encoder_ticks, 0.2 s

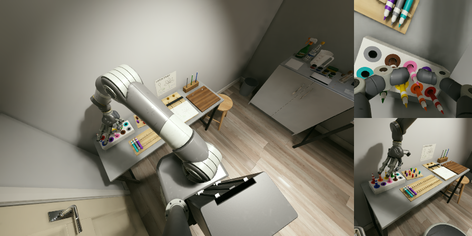R joints -30 54 5 81 -5 61 -119, 536 384 909, -21 12 -97, -59 77 23, 10, tips 0 -18 158, 30 122 159, 0 15 160, -30 125 157. Torso joints 849. Base. Camera 3 130 1703, 48 -21 -85, -40 -92 0
1705,2663,2101,2975,1990,2736,698,10,0,-18,158,30,122,159,0,15,160,-30,125,157,849,0,0,2048

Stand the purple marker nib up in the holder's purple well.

1754,2662,2110,3003,2003,2803,686,10,0,-18,158,30,125,156,0,15,160,-30,125,157,849,0,0,2048
